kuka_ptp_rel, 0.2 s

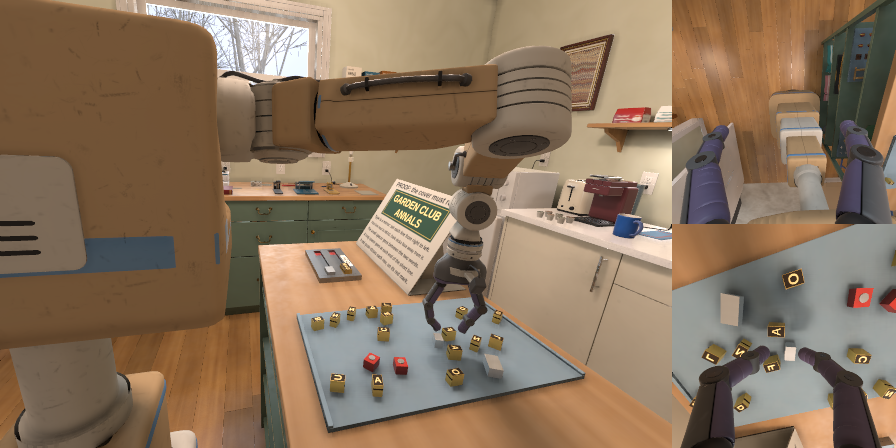R joints 78 131 -103 109 -67 1 -3, 12 -617 71, 0 0 -100, 33 94 0, 33, tips 0 -25 146, 0 25 147. L joints 126 1 -110 80 -78 38 -103, 399 89 281, 0 0 -100, 0 -100 0, 126, tips 0 75 146, 0 -74 147. Torso joints 572. Base. Camera -433 -235 416, 92 -28 -27, -28 -96 6

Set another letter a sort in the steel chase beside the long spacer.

R: PTP_REL {A1 -0.10, A2 1.15, A3 -1.58, A4 -1.84, A5 1.46, A6 0.57, A7 -3.00}
R: GRIP(32.4)
L: PTP_REL {A1 -0.03, A2 -0.04, A3 -0.05, A4 -0.09, A5 0.01, A6 0.02, A7 -0.06}
